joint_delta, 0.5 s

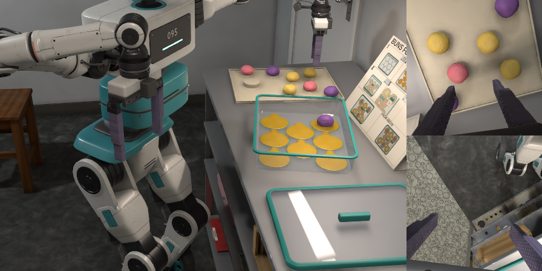R joints 2 109 19 116 -63 100 -148, 324 -391 271, 0 0 -100, 0 100 0, 128. L joints 95 91 -91 74 90 -93 10, 344 655 117, 0 -1 -100, -45 89 -1, 67. Torso joints 336. Base. Camera 1018 -1239 901, -46 74 -49, 85 53 0

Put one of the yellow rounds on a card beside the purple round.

L451506480346524562341500 B500500500
